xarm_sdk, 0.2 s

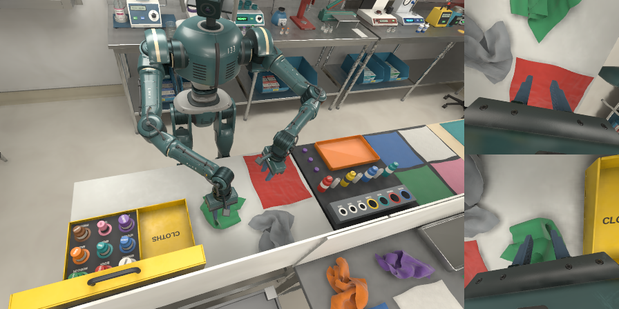R 598 -81 88, 17 1 -99, 10 -100 1, 36. L 499 139 152, -1 -7 -100, -100 -1 2, 36. Base. Camera 961 -267 961, -57 28 -77, 30 94 13
right.set_servo_cartesian([597.8, -81.4, 87.6, 179.4, -9.8, 5.6])
right.set_gripper_position(279)
left.set_servo_cartesian([499.0, 139.0, 152.1, 179.1, -3.9, -89.3])
left.set_gripper_position(279)
base.move(0.0, 0.0, 0.0)

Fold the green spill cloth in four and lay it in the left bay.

right.set_servo_cartesian([587.9, -86.2, 94.9, 179.6, -8.1, 12.9])
left.set_servo_cartesian([506.8, 129.7, 146.2, 179.4, -3.3, -84.9])
base.move(0.0, -0.2, 0.0)
